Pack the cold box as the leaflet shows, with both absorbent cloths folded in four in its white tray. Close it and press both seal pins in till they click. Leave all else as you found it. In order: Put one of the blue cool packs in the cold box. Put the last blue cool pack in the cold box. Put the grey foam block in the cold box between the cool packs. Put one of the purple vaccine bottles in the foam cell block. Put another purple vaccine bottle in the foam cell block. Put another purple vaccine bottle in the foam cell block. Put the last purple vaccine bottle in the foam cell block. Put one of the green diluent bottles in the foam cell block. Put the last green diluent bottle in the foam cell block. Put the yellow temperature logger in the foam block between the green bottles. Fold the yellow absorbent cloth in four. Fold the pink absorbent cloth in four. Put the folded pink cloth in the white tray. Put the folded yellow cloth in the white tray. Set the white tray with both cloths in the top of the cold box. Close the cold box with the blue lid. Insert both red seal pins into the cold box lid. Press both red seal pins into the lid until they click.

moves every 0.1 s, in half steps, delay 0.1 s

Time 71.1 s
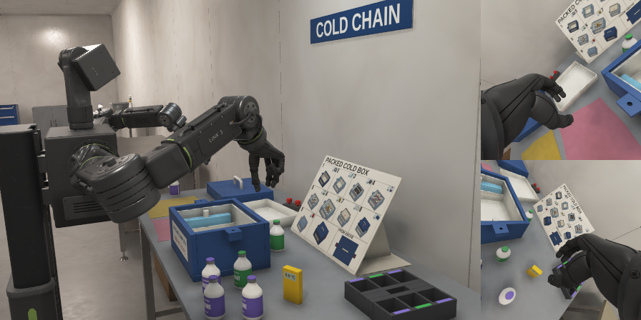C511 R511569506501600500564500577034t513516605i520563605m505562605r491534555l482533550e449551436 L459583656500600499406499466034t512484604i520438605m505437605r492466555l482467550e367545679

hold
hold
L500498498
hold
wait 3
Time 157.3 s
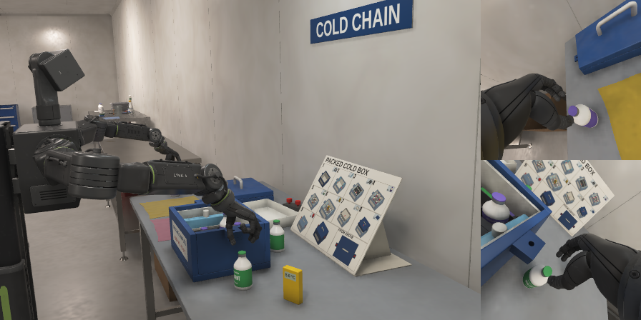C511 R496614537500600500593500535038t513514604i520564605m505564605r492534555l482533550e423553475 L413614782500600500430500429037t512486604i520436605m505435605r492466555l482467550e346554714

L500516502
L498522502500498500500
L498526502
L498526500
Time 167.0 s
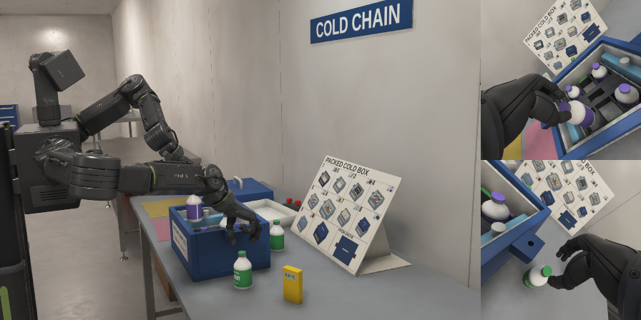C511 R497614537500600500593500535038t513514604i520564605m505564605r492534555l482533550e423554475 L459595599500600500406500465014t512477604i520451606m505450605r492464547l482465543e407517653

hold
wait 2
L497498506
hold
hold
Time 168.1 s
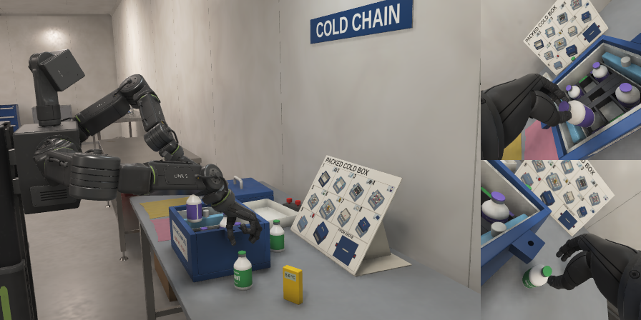C511 R496614537500600500593500535038t513514604i520564605m505564605r492534555l482533550e423554475 L459595599500600500406500465014t512477604i520451606m505450605r492464547l482465543e407517653

L496538501
L496524501
hold
hold
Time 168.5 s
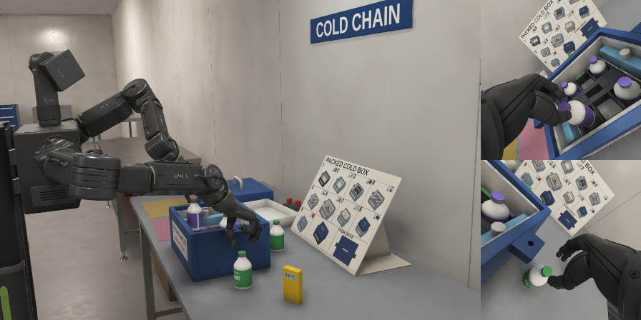C511 R497614537500600500593500535038t513514604i520564605m505564605r492534555l482533550e423554475 L459603600500600500406500465014t512477604i520451606m505450605r492464547l482465543e409521652

hold
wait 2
L500502502
L500506502
L499510504
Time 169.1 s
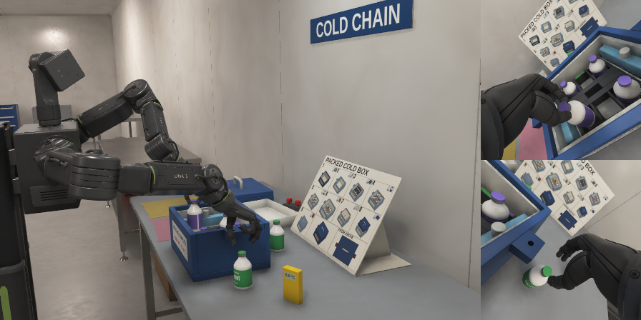C511 R496614537500600500593500535038t513514604i520564605m505564605r492534555l482533550e423554475 L459603600500600500406500465014t512477604i520451606m505450605r492464547l482465543e409522652

L497514504e509520506
L498518502e512530510
L498522502e514536511
L498526502e515536509
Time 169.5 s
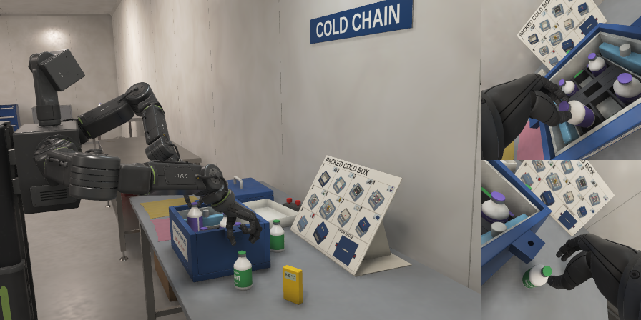C511 R496614537500600500593500535038t513514604i520564605m505564605r492534555l482533550e423554475 L459606600500600500406500465014t512477604i520451606m505450605r492464547l482465543e410524653

L498530502
L496534501
L496534501
L498532502e512536502
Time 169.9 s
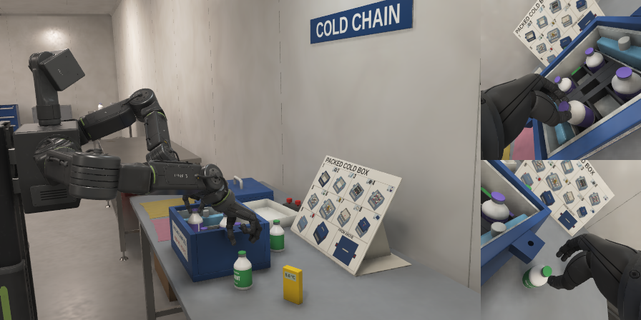C511 R497614537500600500593500535038t513514604i520564605m505564605r492534555l482533550e423553475 L459611600500600500406500465014t512477604i520451606m505450605r492464547l482465543e413530654

L498528502
L498522502
L498516502
L498510500e505522505
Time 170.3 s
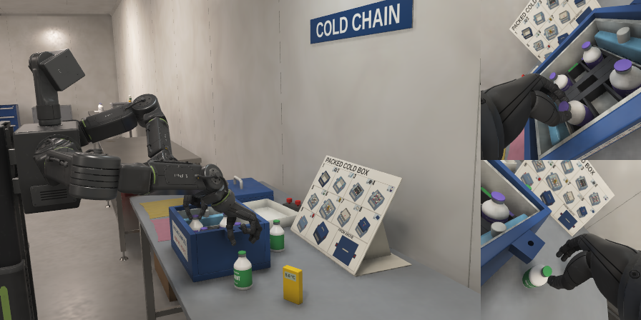C511 R497614537500600500593500535038t513514604i520564605m505564605r492534555l482533550e423553475 L459616600500600500406500465014t512477604i520451606m505450605r492464547l482465543e414534654

hold
hold
hold
hold
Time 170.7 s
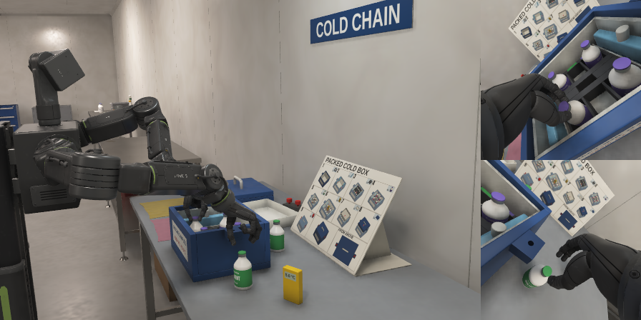C511 R496614537500600500593500535038t513514604i520564605m505564605r492534555l482533550e423553475 L459617600500600500406500465014t512477604i520451606m505450605r492464547l482465543e415537655

Lt502490497i499505498m500504498
Lt500499500i500501500m500501500
Lt500501500i500499500m500499500
Lt500501500i500498500m500498500
Lt500501500i500497500m500497500
L498500502t500502500i500497500m500497500
Lt500507500i500490500m500492500r500500501l500501502
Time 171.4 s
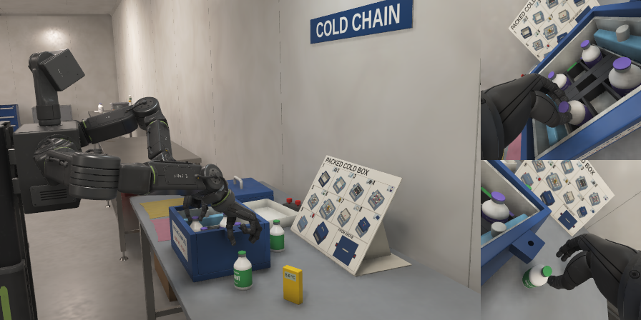C511 R496614537500600500593500535038t513514604i520564605m505564605r492534555l482533550e423553475 L459617600500600500406500465020t512480605i520447606m505447605r492464547l482465543e415537655

Lr500502505l501502503
Lt500503500i500494499l500502504
Lt500498500r500501503l500501502
Lm500499500r500500502l500500501
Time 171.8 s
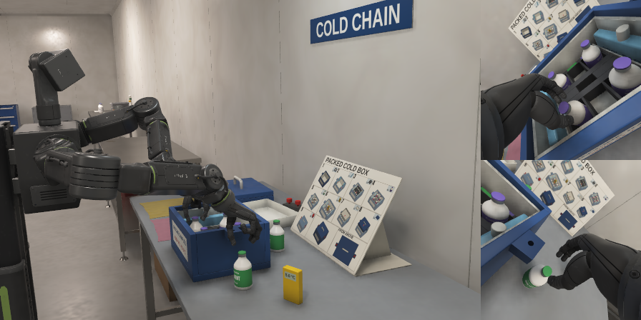C511 R496614537500600500593500535038t513514604i520564605m505564605r492534555l482533550e423553475 L459617600500600500406500465032t512484605i520440605m505440605r492466552l482467547e415537655

Lr500500502l501500501
Lr500501502
Lr500500502l500500501
Lr500500502l500500501
Ll500500501
L496498501l500500501
L496492501l500500502
L498482502
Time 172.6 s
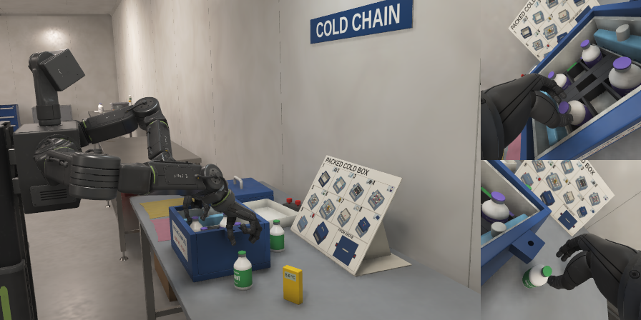C511 R496614537500600500593500535038t513514604i520564605m505564605r492534555l482533550e423553475 L459617600500600500406500465030t512483605i520440605m505439605r492466555l482467549e415537655

L498468502
L498454502
L495440503e485458505
L495428507t500502500i500497500m500497500e476436499
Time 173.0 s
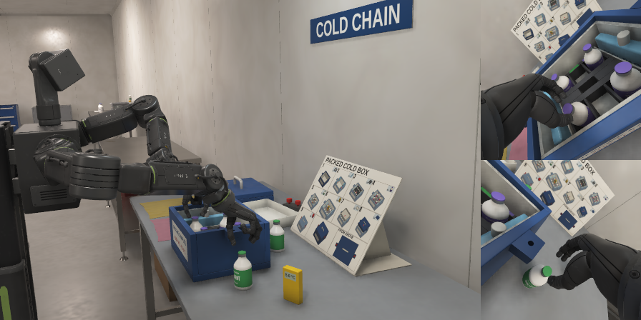C511 R497614537500600500593500535038t513514604i520564605m505564605r492534555l482533550e423553475 L459613600500600500406500465030t512483605i520440605m505439605r492466555l482467550e414535656

L490426522t500504500i500495500m500495500e469434514
L482430543e463444536
L473446568e456456561
L467462589e451468578
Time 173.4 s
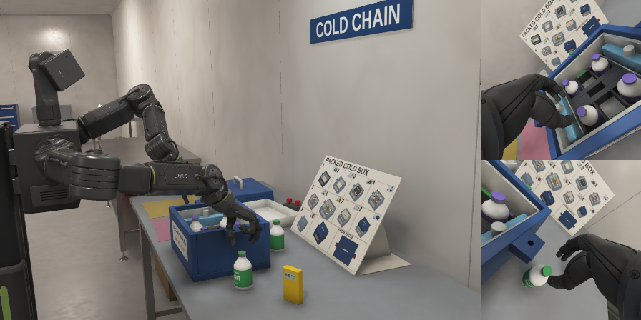C511 R496614536500600500593500535038t513514604i520564605m505564605r492534555l482533550e423553475 L458601603500600500406500465037t512485605i520435605m505435605r492466555l482467550e409525658

L462476603e445478589
L461484611e439488594
L458490612e434496593
L458492612e426498592
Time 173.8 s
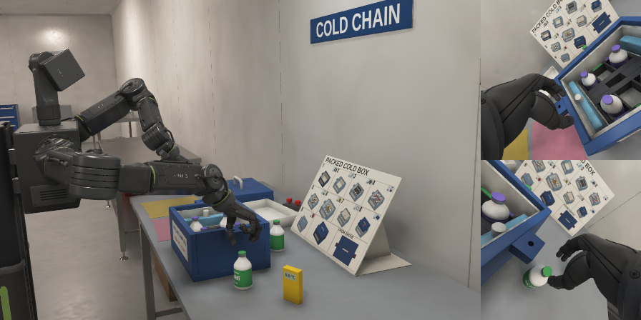C511 R496614537500600500593500536038t513514604i520564605m505564605r492534555l482533550e423553475 L452596618500600500406500465039t512486605i520435605m505434605r492466555l482467550e400520673

L458492612e418500590
L458492614e412508587
L458492614e407514584
L458492614e402520579
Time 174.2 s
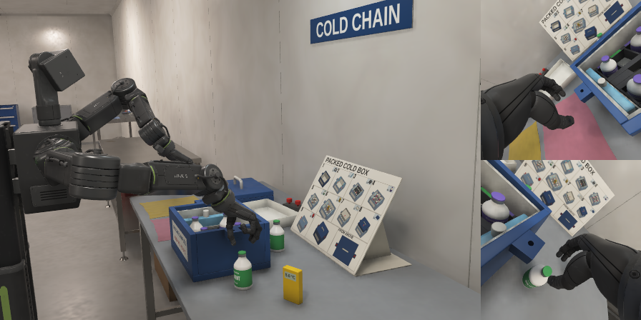C511 R496614537500600500593500536038t513514604i520564605m505564605r492534555l482533550e423553475 L446595637500600500406500465039t512486605i520435605m505434605r492466555l482467550e387520688

L458492612e398536578
L458492612e392552575
L460492613e389560569
L458494612e387572560
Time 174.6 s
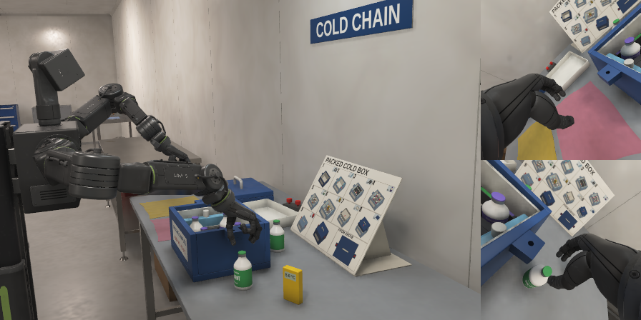C511 R496614537500600500593500536038t513514604i520564605m505564605r492534555l482533550e423553475 L439593658500600500406500465039t512486605i520435605m505434605r492466555l482467550e364528705

L458494612
L459494608
L466492593e412564524
L474494572
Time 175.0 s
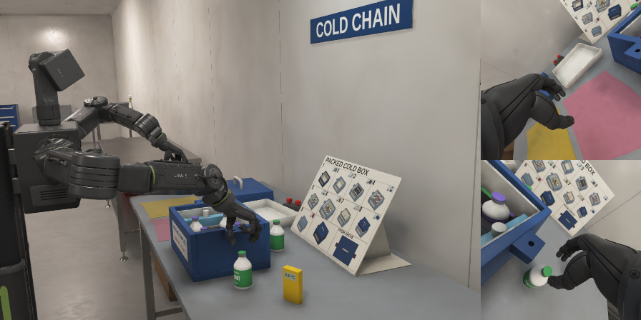C511 R496614537500600500593500536038t513514604i520564605m505564605r492534555l482533550e423553475 L433592674500600500406500465039t512486605i520435605m505434605r492466555l482467550e350537711

L483496546
hold
hold
hold
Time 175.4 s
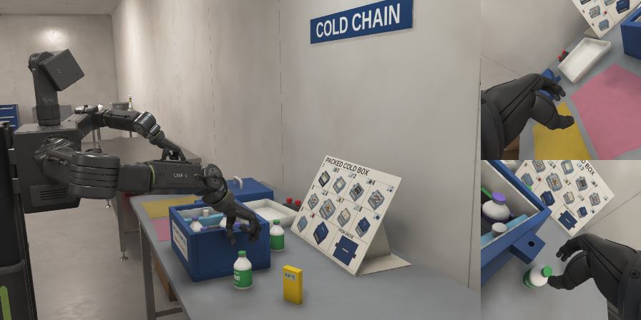C511 R496614537500600500593500535038t513514604i520564605m505564605r492534555l482533550e423553475 L430592684500600500406500465039t512486605i520435605m505434605r492466555l482467550e341543713

hold
hold
hold
L498500498
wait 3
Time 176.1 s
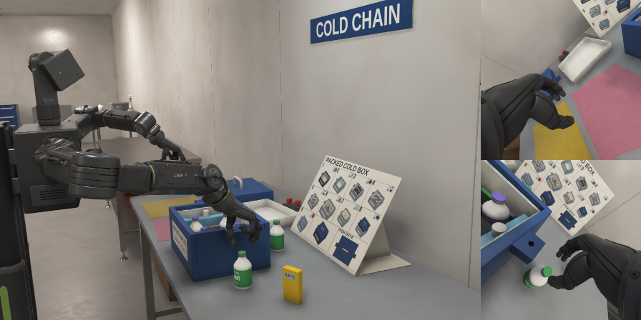C511 R496614537500600500593500535038t513514604i520564605m505564605r492534555l482533550e423553475 L430592684500600500406500465039t512486605i520435605m505434605r492466555l482467550e341543713

L496498499
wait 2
R498504500
R498508500
R496516499500502500500
R496522499
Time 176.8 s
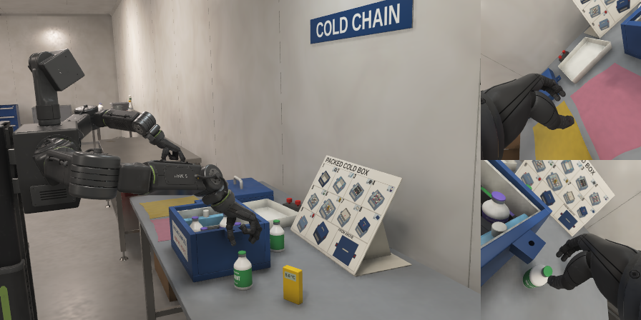C511 R496614537500600500593500535038t513514604i520564605m505564605r492534555l482533550e424553475 L430592684500600500406500465039t512486605i520435605m505434605r492466555l482467550e341543713

R496526501
R496526501
R496526501
R498524500
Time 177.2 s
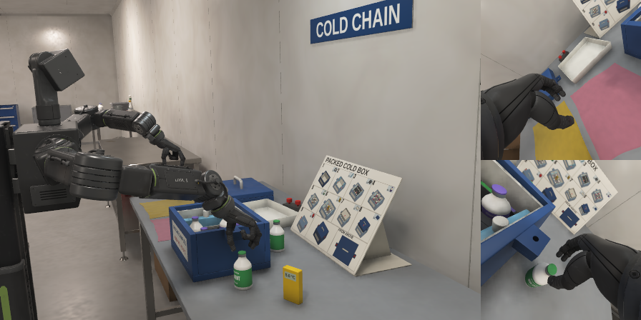C511 R496618537500600500594500535038t513514604i520564605m505564605r492534555l482533550e424554476 L430592684500600500406500465039t512486605i520435605m505434605r492466555l482467550e341543713

R498518500
R498514500
hold
hold
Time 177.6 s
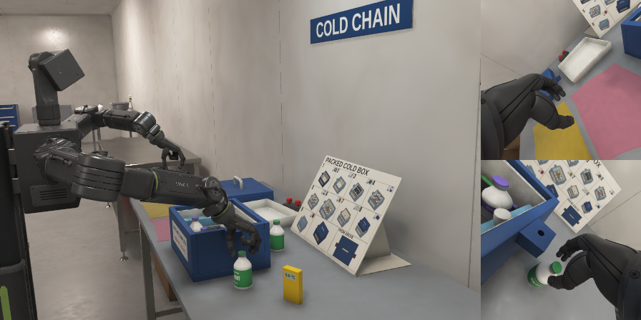C511 R496622537500600500594500535038t513514604i520564605m505564605r492534555l482533550e425555476 L430592684500600500406500465039t512486605i520435605m505434605r492466555l482467550e341543713

hold
hold
Rt500505500i500495500m500495500
hold
Rt500505500m500495500
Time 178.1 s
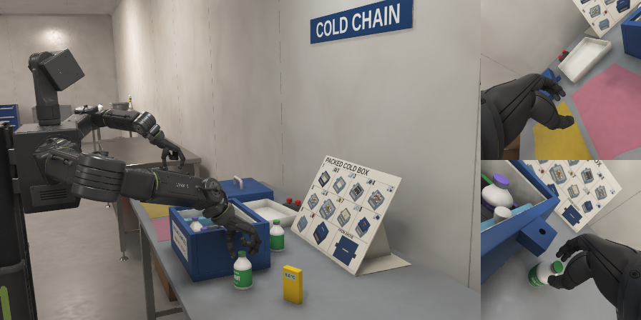C511 R496623537500600500594500535034t513516604i520562605m505562605r492534555l482533550e425555476 L430592684500600500406500465039t512486605i520435605m505434605r492466555l482467550e341543713

Rt500504500i500495500m500495500
Rt500504500i500495500m500495500
Rt500504500m500495500
Rt500504500i500495500m500495500
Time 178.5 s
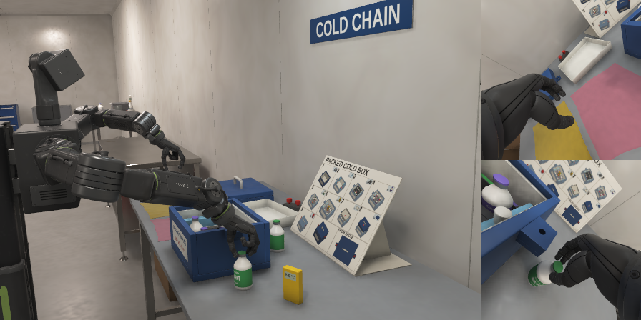C511 R496623537500600500594500535023t513521604i520556605m505556605r492534555l482533550e425555476 L430592684500600500406500465039t512486605i520435605m505434605r492466555l482467550e341543713

Rt500504500i500495500m500495500
Rt500504500i500495500m500494500
Rt500499500m500499500
Rt500508498i500498499m500497498
Rt501515496i499495498m500494497r500500498l501500498
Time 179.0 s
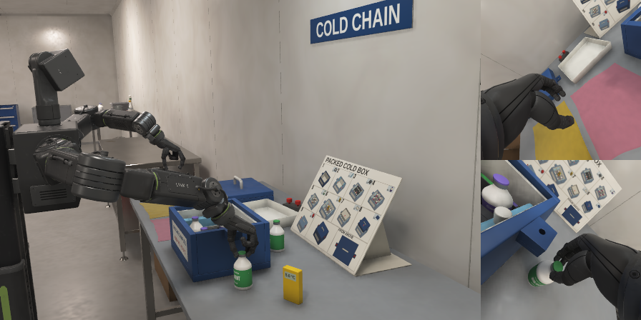C511 R496623537500600500594500535017t513521605i520552606m505552606r492534555l482533550e425555476 L430592684500600500406500465039t512486605i520435605m505434605r492466555l482467550e341543713

Rt502521493i499493497m500492496
Rt502519494r500500497
Ri498491497m499490496l501500498
Rr500500498
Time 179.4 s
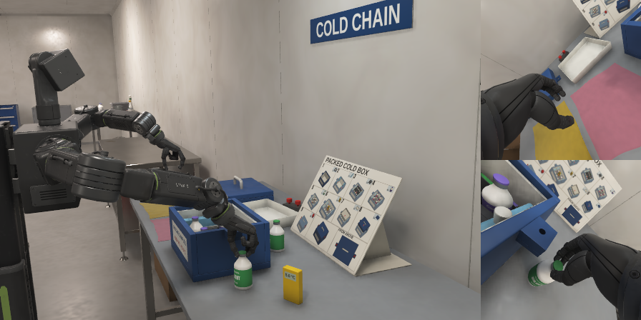C511 R496623537500600500594500535014t513525604i520552605m506552605r492534553l483533548e425555476 L430592684500600500406500465039t512486605i520435605m505434605r492466555l482467550e341543713

Rr500500498l500500498
hold
Rm500491496r500500498l500500498
hold
Rr499500498l500501498
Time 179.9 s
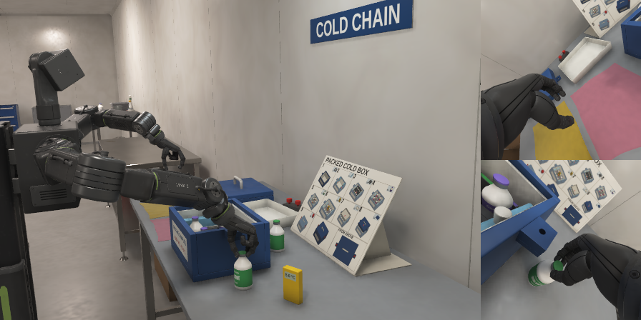C511 R496623537500600500594500535014t513524604i519552605m505551605r492534550l482533545e425555476 L430592684500600500406500465039t512486605i520435605m505434605r492466555l482467550e341543713

R498492500
R498484500
R498470500t501518494r500501499l500501499
R498454500
R498434500
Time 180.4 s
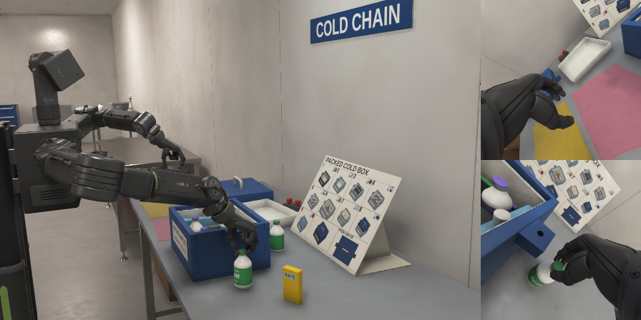C511 R496621537500600500594500535014t513524604i519552605m505551605r491534548l482534544e425555476 L430592684500600500406500465039t512486605i520435605m505434605r492466555l482467550e341543713

R498416500
R498402500i499491497r500501499l500501499
R498396500
R496396501
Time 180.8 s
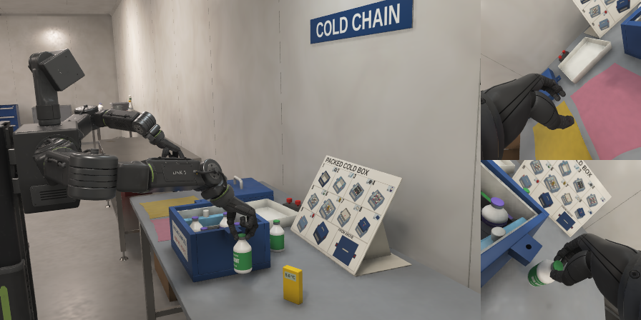C511 R496608537500600500594500535014t513524604i519552605m505551605r492535548l482535543e422553474 L430592684500600500406500465039t512486605i520435605m505434605r492466555l482467550e341543713

R495398505
R487406514
R481416527
R470434541
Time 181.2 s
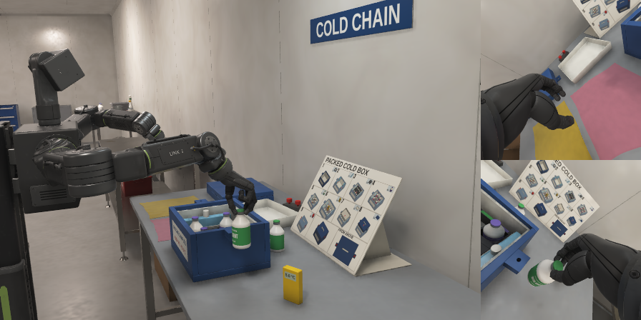C511 R496592538500600500594500535014t513524604i520552605m505551605r492535547l482535542e422551474 L430592684500600500406500465039t512486605i520435605m505434605r492466555l482467550e341543713

R461452554
R453472566
R449486574e524472523
R447496577
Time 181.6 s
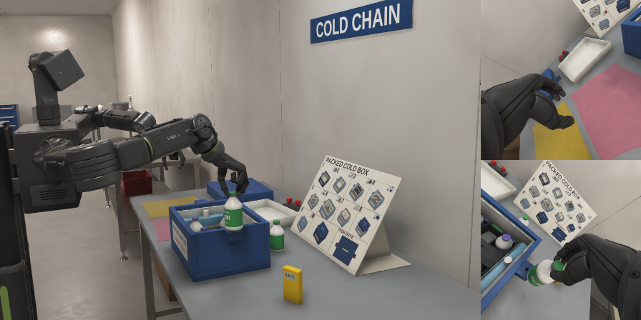C511 R490583546500600500594500535014t513524604i520552605m505551605r492535547l482535542e424548476 L430592684500600500406500465039t512486605i520435605m505434605r492466555l482467550e341543713

R447498577
R445498577
R445498577t500518494r500501500
R445498577
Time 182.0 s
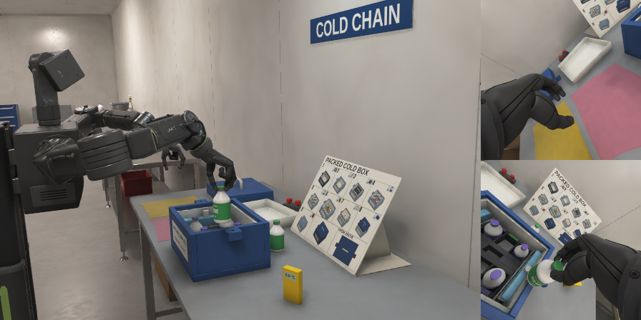C511 R482582559500600500594500535014t513524604i520552605m505551605r492535547l482535542e429543481 L430592684500600500406500465039t512486605i520435605m505434605r492466555l482467550e341544713

R446498579
R446498579e540462556
R447500577e535448562
R448506572e529442564
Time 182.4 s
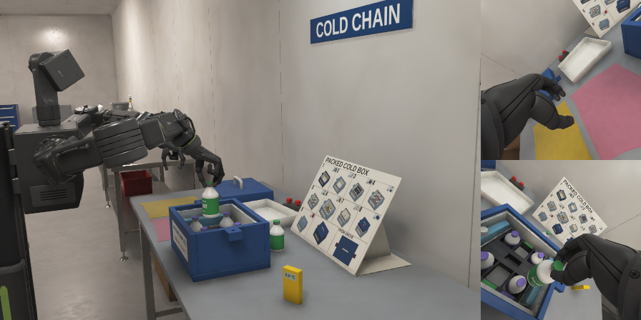C511 R473582572500600500594500534014t513524604i520552605m505551605r492536547l482535542e435538489 L430592684500600500406500465039t512486605i520435605m505434605r492466555l482467550e341544713

R453516564e524444566
R462530550e522464557
R473542536e522486545
R484552519e521508528
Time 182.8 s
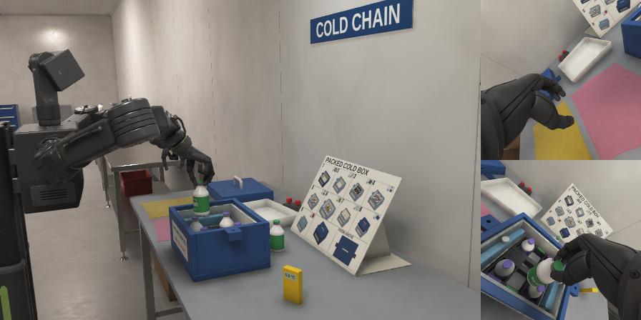C511 R465585583500600500594500535014t513524604i520552605m505551605r492536547l482535542e440530499 L430592684500600500406500465039t512486605i520435605m505434605r492466555l482467550e341544713

R493558507e519520518
R496562501e518526512
R496562497e516528511
R496552497
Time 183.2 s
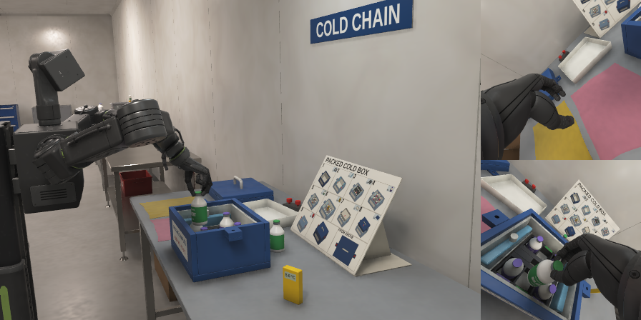C511 R464594586500600500594500535014t512524604i520552605m505551605r492536547l482535542e443532504 L430592684500600500406500465039t512486605i520435605m505434605r492466555l482467550e341543713

R498540498
R498524500
hold
hold
